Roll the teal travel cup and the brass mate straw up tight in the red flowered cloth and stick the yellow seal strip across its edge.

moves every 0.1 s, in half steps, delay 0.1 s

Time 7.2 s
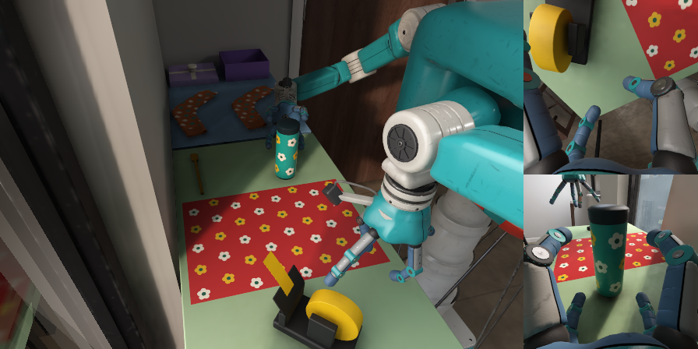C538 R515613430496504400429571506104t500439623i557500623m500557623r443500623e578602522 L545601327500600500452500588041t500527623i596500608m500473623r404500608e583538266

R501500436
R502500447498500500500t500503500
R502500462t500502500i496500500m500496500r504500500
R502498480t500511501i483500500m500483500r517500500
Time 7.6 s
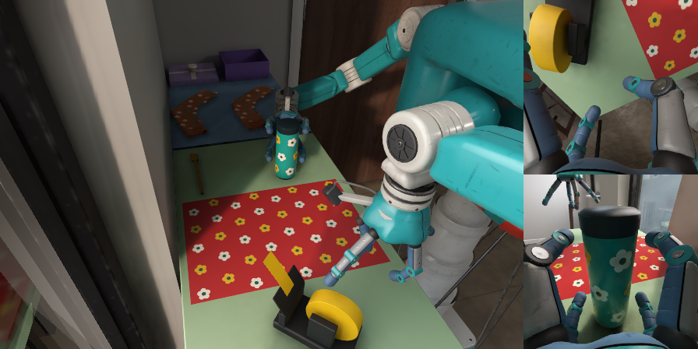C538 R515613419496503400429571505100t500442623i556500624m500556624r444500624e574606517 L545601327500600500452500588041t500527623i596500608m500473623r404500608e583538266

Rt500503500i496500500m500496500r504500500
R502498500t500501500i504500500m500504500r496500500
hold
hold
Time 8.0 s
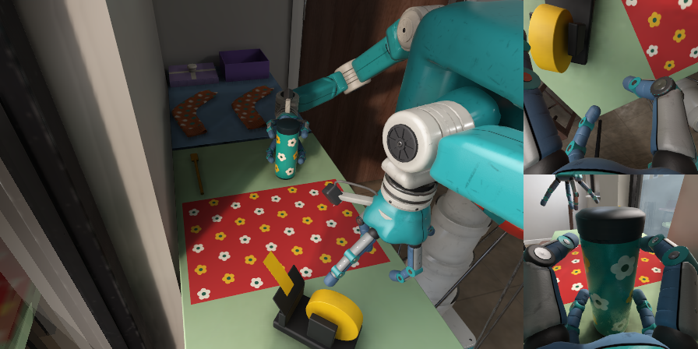C538 R516613418496503400429571505095t500445624i553500624m500553624r447500624e574606516 L545601327500600500452500588041t500527623i596500608m500473623r404500608e583538266

hold
Rt500506499i497500499m500497499r503500499
Rt500506500
Ri496500500m500496500r504500500
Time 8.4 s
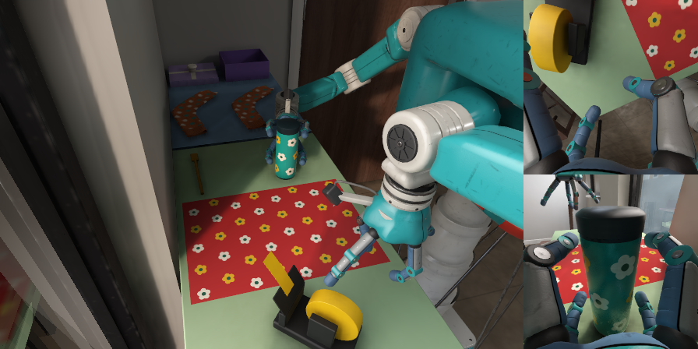C538 R516614418496503400429571505093t500448623i554500623m500554623r446500623e574606516 L545601327500600500452500588041t500527623i596500608m500473623r404500608e583538266

Rt500502500i495500500m500495500r505500500
Ri495500500m500495500r505500500
Rt500496500i495500500m500495500r505500500
Rt500495500i495500500m500495500r505500500
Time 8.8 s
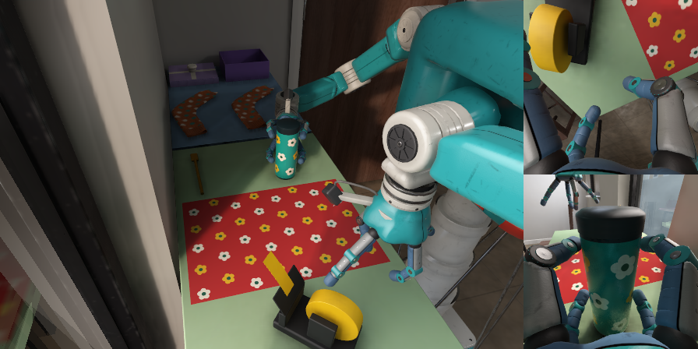C538 R516614418496503400429571505084t500451623i548500623m500548623r452500623e574606517 L545601327500600500452500588041t500527623i596500608m500473623r404500608e583538266

Ri495500500m500495500r505500500
Ri495500500m500495500r505500500
Ri495500500m500495500r505500500
Ri495500500m500499500r501500500
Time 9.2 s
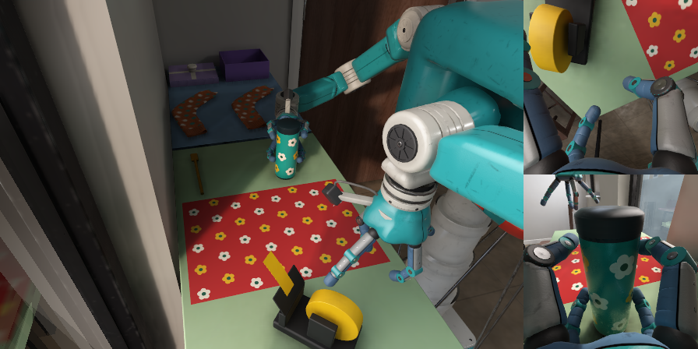C538 R516614418496503400429571505085t500446623i544500623m500544623r456500623e574606517 L545601327500600500452500588041t500527623i596500608m500473623r404500608e583538266

Ri499500500m500501500r499500500
Rt500508500i493500499m500493499r508500499
Rt500515499i484500497m500482497r518500497
Rt500522497i474500493m500473493r528500493
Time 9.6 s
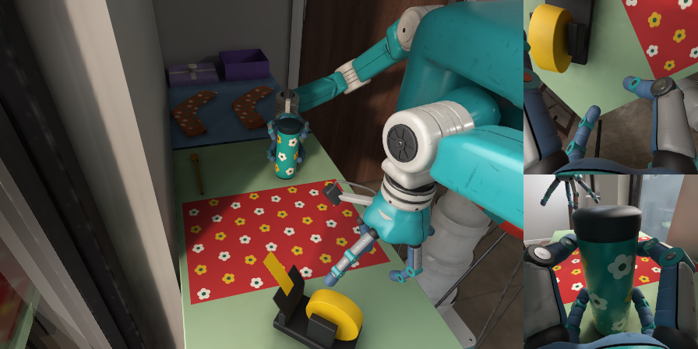C538 R516614418496503400429571505080t500450623i541500623m500543623r456500623e574606517 L545601327500600500452500588041t500527623i596500608m500473623r404500608e583538266

Rt500519497i474500492m500472492r529500492
Rr529500492
Rt500516498
hold
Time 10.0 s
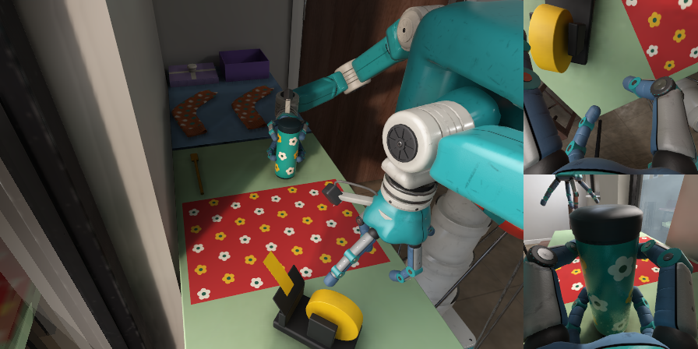C538 R516614418496503400429571505073t500455623i538500622m500541623r458500623e574606517 L545601327500600500452500588041t500527623i596500608m500473623r404500608e583538266

Rm500473492
hold
R502488500
R502474500
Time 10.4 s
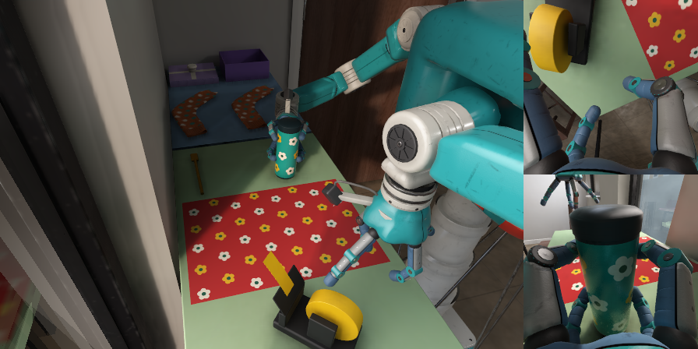C538 R516613418496503400429571505072t500455623i538500622m500541623r458500623e574606517 L545601327500600500452500588041t500527623i596500608m500473623r404500608e583538266

R501464494506500501500i475501493r528501493
R500464482518498502500i475501493r528501493
R498474464530494503500i475501493r528501493
R498488450541492503500i475502493r528502493
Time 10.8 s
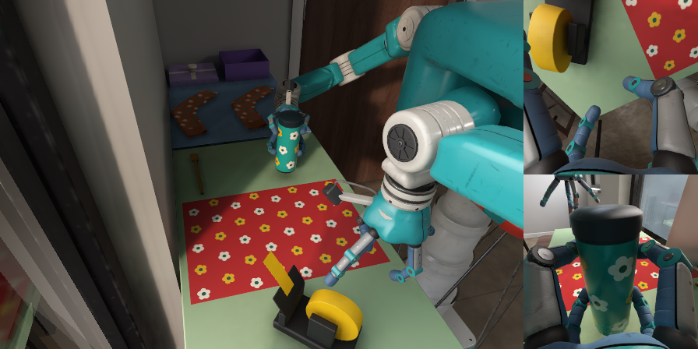C538 R515607414498515401428569512072t500455623i538500622m500541623r458500623e564596520 L545601327500600500452500588041t500527623i596500608m500473623r404500608e583538266

R497498442549492504500i475502493r528502493e388398491
R495502440555492506500i475502493r528502493e385406465
R495504440557492507500i475502492r528502492e393426442
R495502438557492507500i475502492r528502492
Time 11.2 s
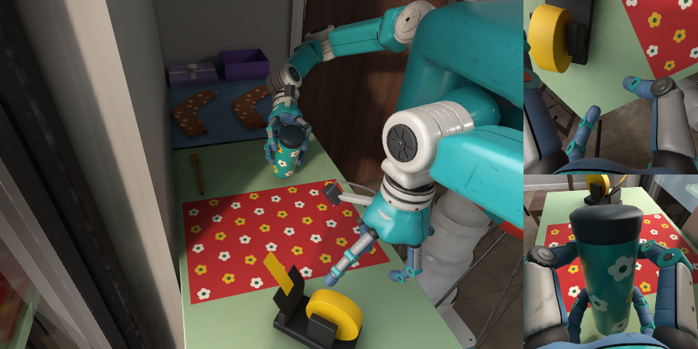C538 R514609402502552414424557532072t500455623i538500622m500541623r458500623e541578514 L545601327500600500452500588041t500527623i596500608m500473623r404500608e583538266

R493502436557494507500i475502493r528502493
R492502434557494507500i475503493r528503493
R494502434555492508500i475503493r528503493
R496502434555492508500i475503492r528503492
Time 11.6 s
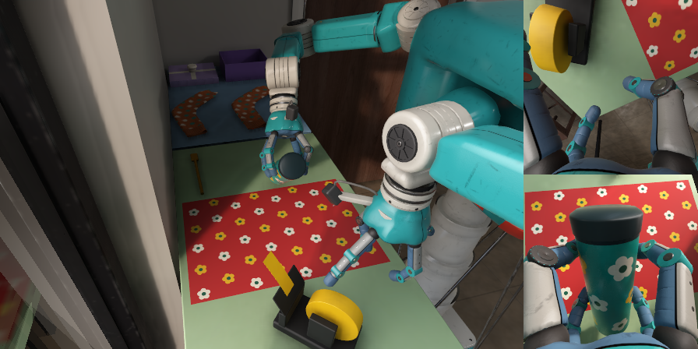C538 R512611389503582443420536547072t500455623i538500622m500541623r458500623e522570490 L545601327500600500452500588041t500527623i596500608m500473623r404500608e583538266

R497504436557492505500i475503492r528503492
R497504436555492506500i475503493r528503493
R497508438551492506500i475503493r527503493
R498512446545492507500i475504493r528504493
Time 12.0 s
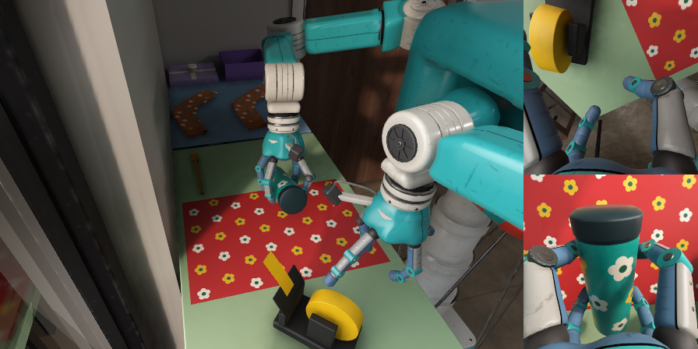C538 R510614376502598480416512552072t500455623i538500622m500541623r458500623e514561458 L545601327500600500452500588041t500527623i596500608m500473623r404500608e583538266

R499518456537494506500i475504492r528504492
R500526466527496503500i475504492r528504492
R501532476516498502500i475504493r527504493
R501534488508500501500i475504493r527504493
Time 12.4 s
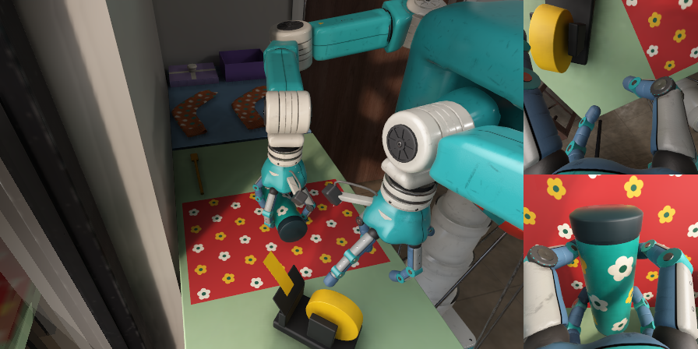C538 R510620369500600502414499551072t500455623i538500622m500541623r458500623e517560439 L545601327500600500452500588041t500527623i596500608m500473623r404500608e583538266

R502534496i475504493r527504493
R502532500t500515498i475504492r528504492
R502520500i475504492r528505492
R502508500i475505493r527505493
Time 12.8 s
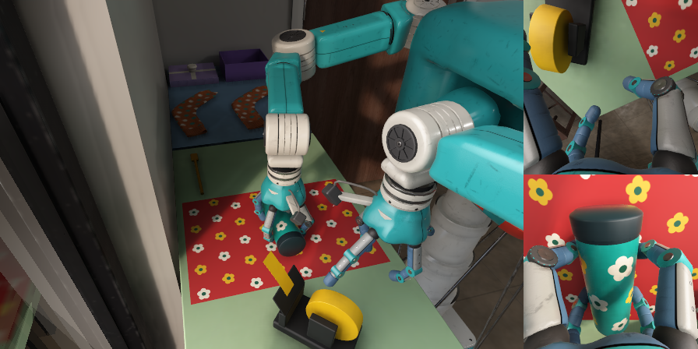C538 R509627368499600503414498551072t500455623i538500622m500541623r458500623e518564437 L545601327500600500452500588041t500527623i596500608m500473623r404500608e583538266

Ri475505493r527505493
Ri475505493m500472492r527505493
Ri475505493r527505493
Rt500508499i487503497m500485497r514503497
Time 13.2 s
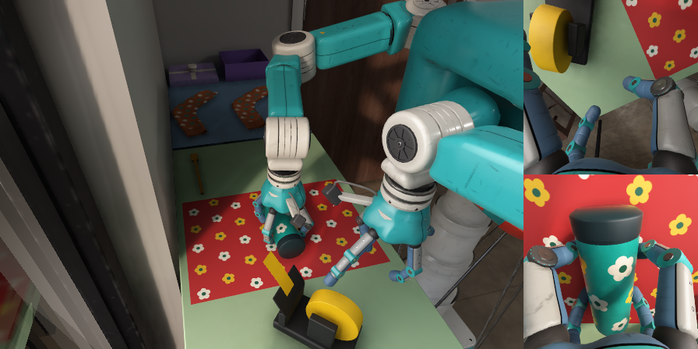C538 R509627368499600503414498551072t500455623i538500622m500540623r458500623e518564437 L545601327500600500452500588041t500527623i596500608m500473623r404500608e583538266

Rt500501500i500500501m500500501r501500500
Rt500499500i501500500m500502500r499500500
Rt500497500i502500500m500502500r498500500
Rt500496500i503500499m500503499r497500500
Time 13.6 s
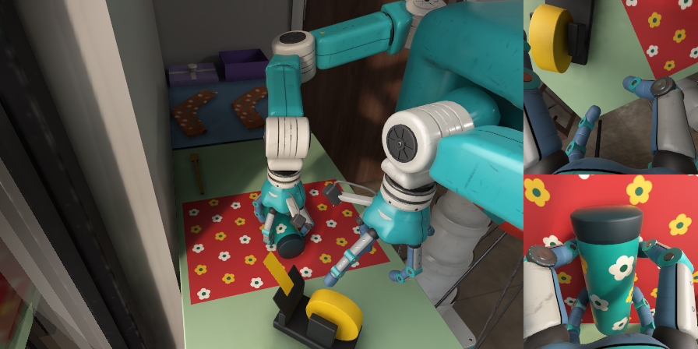C538 R509627368499600503414498551077t500453623i541500623m500543623r456500623e518564437 L545601327500600500452500588041t500527623i596500608m500473623r404500608e583538266

Rt500492500i511500500m500509500r492500500
Rt500489500i516500500m500513500r488500500
Rt500493500i513500500m500511500r490500500
Rt500499500i506500500m500505500r495500500
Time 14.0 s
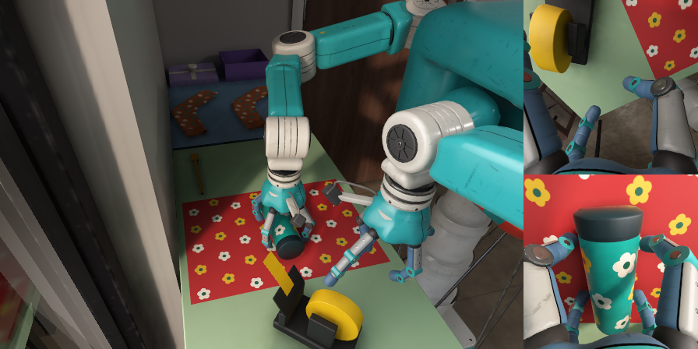C538 R509627368499600503414498551098t500443623i554500623m500554623r446500623e518564437 L545601327500600500452500588041t500527623i596500608m500473623r404500608e583538266

Rt500503500r499500500
R502490500
R502478500
R502460502
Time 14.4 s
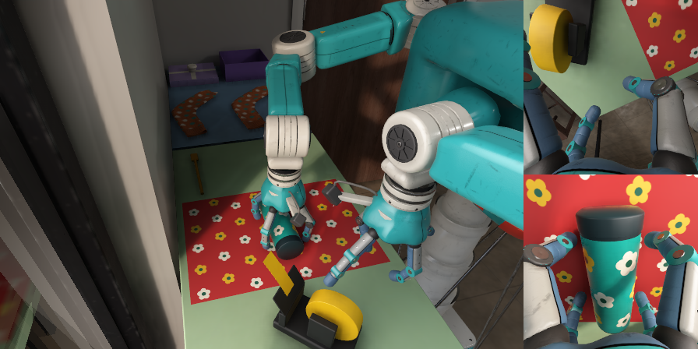C538 R510625368499600503414498551097t500445623i555500623m500555623r445500623e518563437 L545601327500600500452500588041t500527623i596500608m500473623r404500608e583538266

R500440502
R500426502e494456499
R502422502e494452503
R502432502
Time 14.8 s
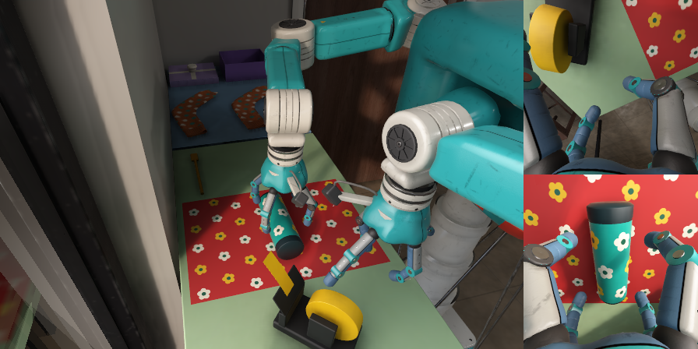C538 R509613368499600503414498551097t500445623i555500623m500555623r445500623e517558438 L545601327500600500452500588041t500527623i596500608m500473623r404500608e583538266

R502452502502498500500 L502496502
R502470500
R502486500500500500500
hold
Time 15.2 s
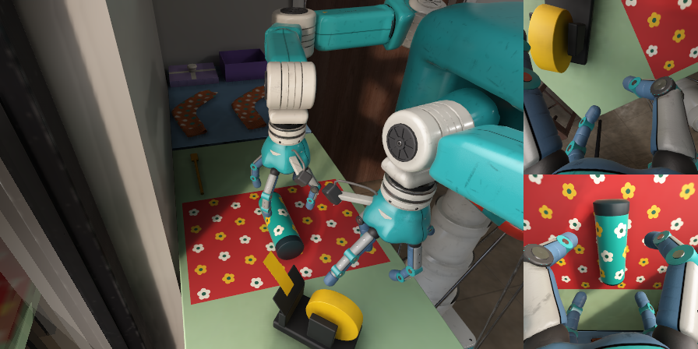C538 R509604368499600503414498550097t500445623i555500623m500555623r445500623e517551438 L545601327500600500452500588041t500527623i596500608m500473623r404500608e583538266

hold
R502498500
hold
hold
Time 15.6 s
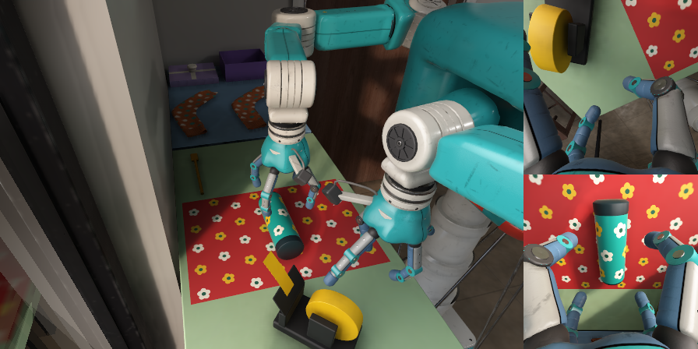C538 R509604368499600503414498550097t500445623i555500623m500555623r445500623e517551438 L545601328500600500452500588041t500527623i596500608m500473623r404500608e583538266

Rt500497501i506500500m500502501r494500500
Rt500491501i516500498m500508501r484500498
Rt500486501i531500492m500514501r468500492
Rt500487500i532500489m500515499r468500488
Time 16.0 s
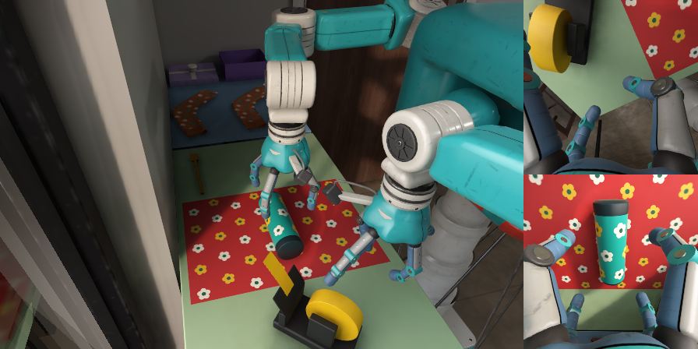C538 R509604368499600503414498550112t500437624i569500622m500563624r430500622e517551438 L545601328500600500452500588041t500527623i596500608m500473623r404500608e583538266

Rt500490499i524500489r477500489
Ri512500492r488500492
Ri506500495
Ri503500497r496500497
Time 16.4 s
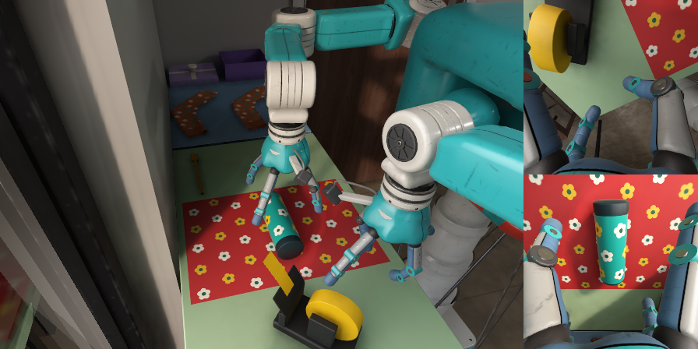C538 R509604368499600503414498550126t500427623i592500613m500572623r407500611e517551438 L545601328500600500452500588041t500527623i596500608m500473623r404500608e583538266

R500498502t500505500i505500496m500496500r497500498
R491500513500496502500t500513500m500488500
R479502529500490502500m500488500r499500499
R462508551498482500500t500510500m500489500
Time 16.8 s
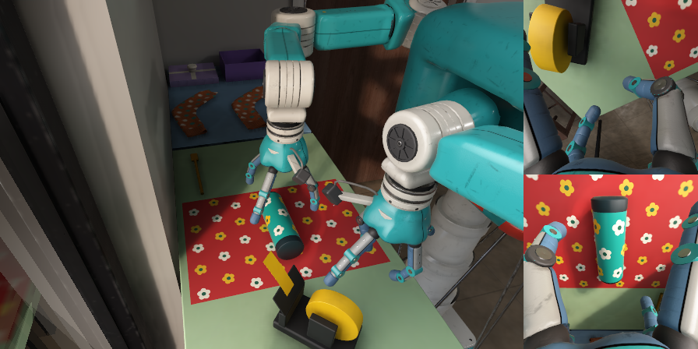C538 R507605371498600503412497547112t500438623i595500610m500563624r404500609e516552441 L545601327500600500452500588041t500527623i596500608m500473623r404500608e583538266

R446512571498474500500t500507500m500489500
R434516588498470502500t500505500m500489500
R428516595500466502500t500505500m500489500
R425516597500466502500t500505500m500489500e497498577
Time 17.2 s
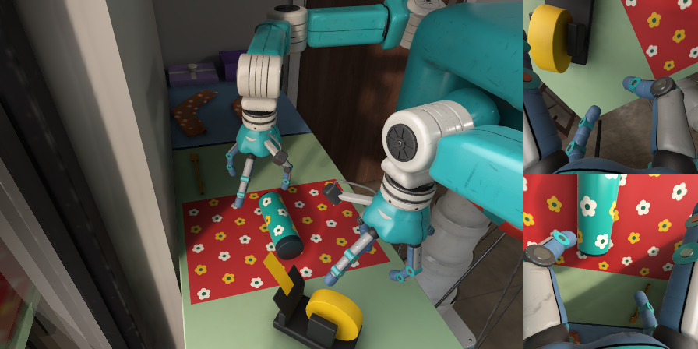C538 R494609388498600502404497528092t500445623i596500609m500551623r404500609e514554457 L545601328500600500452500588041t500527623i596500608m500473623r404500608e583538266

R423516598498466502500t500507500m500489500
R425518597498464502500t500508500m500488500
R425518597500464502500t500508500m500488500
R425516597500466502500t500508500m500488500
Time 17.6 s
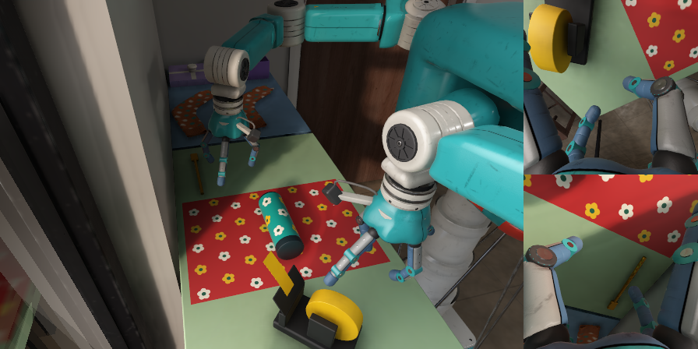C538 R479612407497600501400497505074t500452623i596500609m500540624r404500608e514554469 L545601328500600500452500588041t500527623i596500608m500473623r404500608e583538266

R424516595498466504500t500507500m500487500
R432516588498468504500t500512500m500494500
R441514579500470502500t500512500m500494500e509502525
R456508557500478502500t500513500
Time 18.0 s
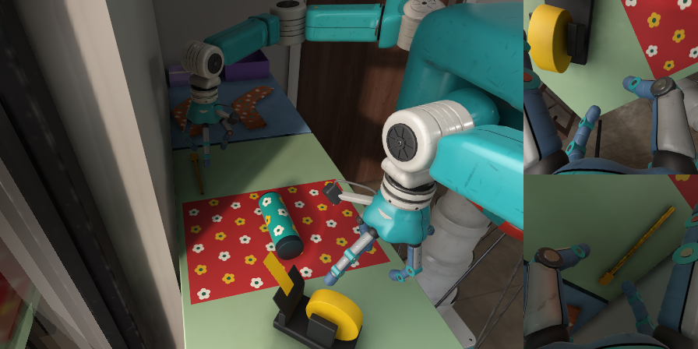C538 R464616427495600499402495481052t500463624i596500609m500528624r404500608e516556479 L545601328500600500452500588041t500527623i596500608m500473623r404500608e583538266

R470506538500486502500t500502499m500495499
R486504520500492500500t500507497i499500501m500486495r502500502
Rt500503499i501500499m500496499r499500500
Rt500510498i499500501m500489496r502500502
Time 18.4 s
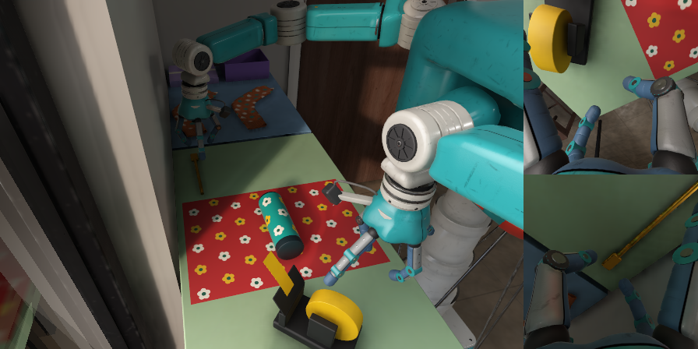C538 R458618434495600498404495472034t500472622i595500609m500520622r405500609e517557480 L545601328500600500452500588041t500527623i596500608m500473623r404500608e583538266

Rt500514496i497500503m500485493r505500504
Rt500498501i501500499m500504501r501500500
R496508500t500496503m500511504r497500497
R490520501500498502500t500493503r496500497
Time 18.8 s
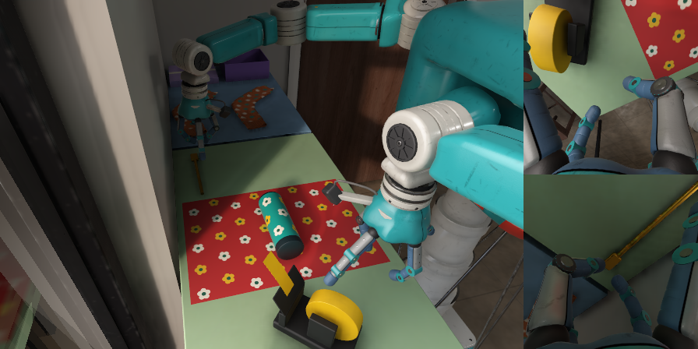C538 R458618434495600498404495472020t500480621i594500611m500513619r409500613e517557480 L545601328500600500452500588041t500527623i596500608m500473623r404500608e583537266

R484534504
R482540504500496500500r497500497
R486538504r497500497
R494530501
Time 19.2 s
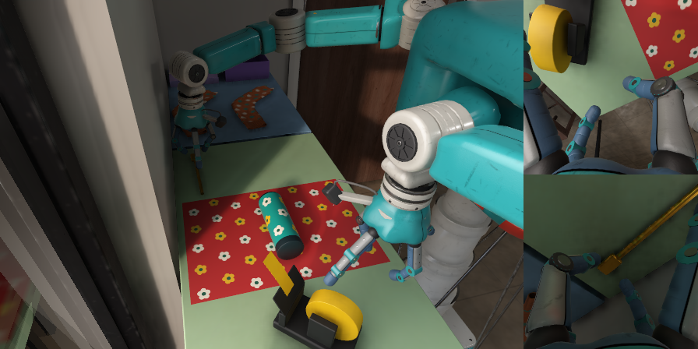C538 R455626435495600498405495470035t500476623i596500609m500524623r406500611e516561477 L545601328500600500452500588041t500527623i596500608m500473623r404500608e583537266

R500526500
R502522500
R502512500
R500512500t500499501
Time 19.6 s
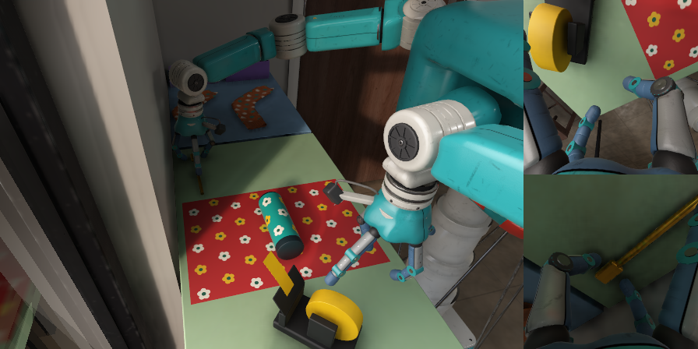C538 R454630435495600499405495470035t500477622i596500609m500525623r404500609e516564475 L546601328500600500452500588041t500527623i596500608m500473623r404500608e583537266

Rt500498502
hold
R500512500500500502500t500498502
hold
Rt500497502 L498498500
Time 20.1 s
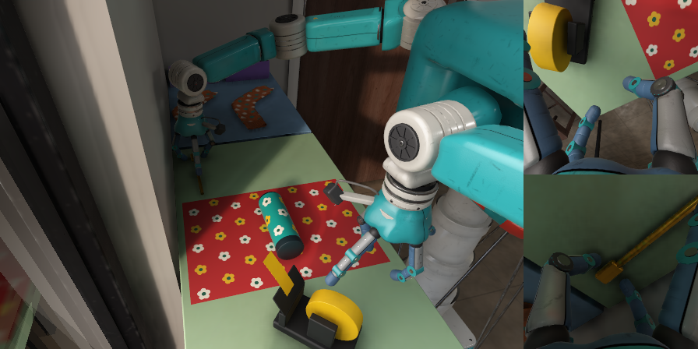C538 R454630435495600499405495470035t500477622i596500609m500525623r404500609e516564474 L546601328500600500452500588041t500527623i596500608m500473623r404500608e583538266

L496498500
Rt500497503
hold
Rt500496503
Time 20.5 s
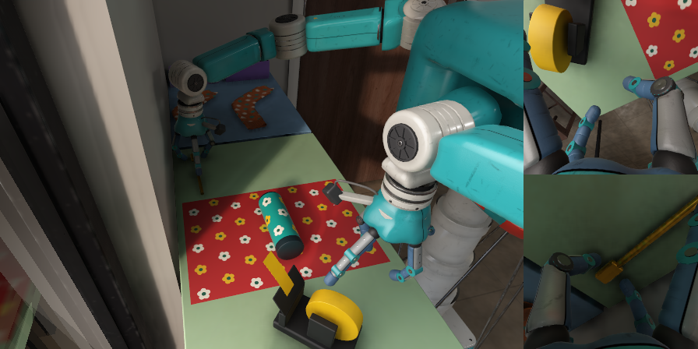C538 R454630435495600499405495470035t500476623i596500609m500525623r404500609e516564474 L545601328500600500452500588041t500527623i596500608m500473623r404500608e582538266

hold
R500510500t500504501m500495500
R500502500t500505500
R500498500t500506500m500494500
Rt500507500m500494500
